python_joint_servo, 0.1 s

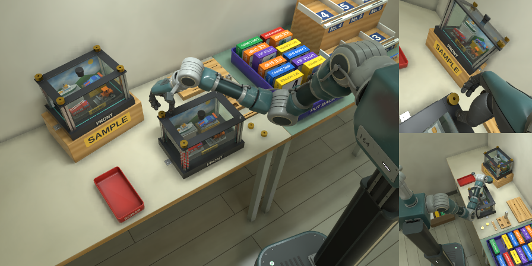R joints 6 26 32 95 9 -77 19, 454 -545 183, 1 1 -100, 67 -74 0, 35, tips 15 21 125, 24 71 125, 7 71 125, -10 40 66, -22 39 60. Torso joints 849. Base. Camera 639 327 1130, -22 -59 -78, -94 34 0
arm.servo_j([0.099, 0.462, 0.556, 1.650, 0.155, -1.349, 0.329])
arm.gripper.move(0.035)
arm.move_thumb(0.015, 0.021, 0.125)
arm.move_index(0.024, 0.071, 0.125)
arm.move_middle(0.007, 0.071, 0.125)
arm.move_ring(-0.010, 0.040, 0.066)
arm.move_little(-0.022, 0.039, 0.060)
torso.move(0.849)
base.move(0.000, 0.000, 0.000)

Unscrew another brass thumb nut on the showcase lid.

arm.servo_j([0.092, 0.439, 0.541, 1.690, 0.133, -1.369, 0.348])
arm.gripper.move(0.034)
arm.move_thumb(0.015, 0.022, 0.124)
arm.move_index(0.024, 0.072, 0.125)
arm.move_middle(0.006, 0.071, 0.125)
arm.move_little(-0.021, 0.039, 0.060)
